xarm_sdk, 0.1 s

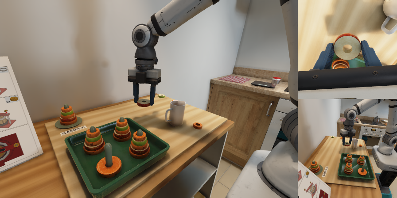R 504 175 114, -1 0 -100, -87 -49 1, 52. Base. Camera 120 501 306, 69 -63 -34, -66 -75 4
arm.set_servo_cartesian([503.9, 174.7, 113.6, 179.6, 0.0, -60.3])
arm.set_gripper_position(399)
base.move(0.0, 0.0, 0.0)

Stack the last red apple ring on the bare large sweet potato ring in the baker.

arm.set_servo_cartesian([476.5, 221.9, 118.4, 179.7, 0.3, -60.3])
arm.set_gripper_position(383)
base.move(-0.2, 0.0, 0.0)
